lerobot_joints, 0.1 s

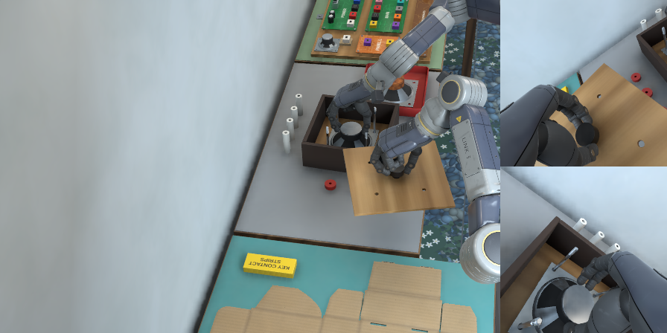R joints 34 74 -89 96 40 -81 73, 548 -116 62, -1 1 -100, 99 -16 -1, 52, tips 15 10 125, 24 78 125, 6 78 126, -10 42 56, -22 42 51. L joints 48 77 -64 124 57 -104 60, 430 164 191, 0 0 -100, -100 0 0, 24, tips 15 -27 124, 23 -66 125, 7 -66 125, -11 -43 56, -22 -42 51. Torso joints 511. Base. Camera 424 1342 1288, 19 -71 -67, -98 -17 -10
{"right_j1.pos": 34.0, "right_j2.pos": 74.4, "right_j3.pos": -88.7, "right_j4.pos": 96.3, "right_j5.pos": 40.1, "right_j6.pos": -80.9, "right_j7.pos": 73.1, "right_grip.pos": 55, "right_thumb_x.pos": 15.3, "right_thumb_y.pos": 10.4, "right_thumb_z.pos": 124.6, "right_index_x.pos": 23.8, "right_index_y.pos": 77.7, "right_index_z.pos": 125.3, "right_middle_x.pos": 6.3, "right_middle_y.pos": 77.8, "right_middle_z.pos": 125.6, "right_ring_x.pos": -9.9, "right_ring_y.pos": 41.7, "right_ring_z.pos": 56.2, "right_little_x.pos": -21.7, "right_little_y.pos": 41.8, "right_little_z.pos": 50.7, "left_j1.pos": 48.2, "left_j2.pos": 77.0, "left_j3.pos": -63.8, "left_j4.pos": 124.4, "left_j5.pos": 57.2, "left_j6.pos": -103.7, "left_j7.pos": 60.4, "left_grip.pos": 25, "left_thumb_x.pos": 15.0, "left_thumb_y.pos": -26.9, "left_thumb_z.pos": 124.1, "left_index_x.pos": 23.4, "left_index_y.pos": -66.0, "left_index_z.pos": 125.2, "left_middle_x.pos": 6.7, "left_middle_y.pos": -66.5, "left_middle_z.pos": 124.8, "left_ring_x.pos": -10.6, "left_ring_y.pos": -42.5, "left_ring_z.pos": 56.2, "left_little_x.pos": -22.0, "left_little_y.pos": -41.8, "left_little_z.pos": 50.6, "t1.pos": 511.5, "forward.pos": 0.0, "left.pos": 0.0, "turn_left.pos": 0.0}

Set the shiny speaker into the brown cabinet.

{"right_j1.pos": 33.6, "right_j2.pos": 76.4, "right_j3.pos": -86.1, "right_j4.pos": 97.0, "right_j5.pos": 42.5, "right_j6.pos": -83.2, "right_j7.pos": 72.0, "right_grip.pos": 71, "right_thumb_x.pos": 15.4, "right_thumb_y.pos": 2.4, "right_thumb_z.pos": 124.6, "right_index_x.pos": 23.8, "right_index_y.pos": 88.3, "right_index_z.pos": 125.3, "right_middle_x.pos": 6.3, "right_middle_y.pos": 88.4, "right_middle_z.pos": 125.6, "right_ring_x.pos": -9.9, "right_ring_y.pos": 41.7, "right_ring_z.pos": 59.2, "right_little_x.pos": -21.7, "right_little_y.pos": 40.3, "right_little_z.pos": 53.2, "left_j1.pos": 48.2, "left_j2.pos": 77.1, "left_j3.pos": -63.7, "left_j4.pos": 124.4, "left_j5.pos": 57.2, "left_j6.pos": -103.8, "left_j7.pos": 60.4, "left_grip.pos": 10, "left_thumb_x.pos": 16.7, "left_thumb_y.pos": -48.8, "left_thumb_z.pos": 117.2, "left_index_x.pos": 22.1, "left_index_y.pos": -54.2, "left_index_z.pos": 121.7, "left_middle_x.pos": 6.6, "left_middle_y.pos": -56.4, "left_middle_z.pos": 120.8, "left_ring_x.pos": -10.8, "left_ring_y.pos": -42.8, "left_ring_z.pos": 56.1, "left_little_x.pos": -21.6, "left_little_y.pos": -41.8, "left_little_z.pos": 50.5, "t1.pos": 511.5, "forward.pos": -0.1, "left.pos": 0.0, "turn_left.pos": 0.0}
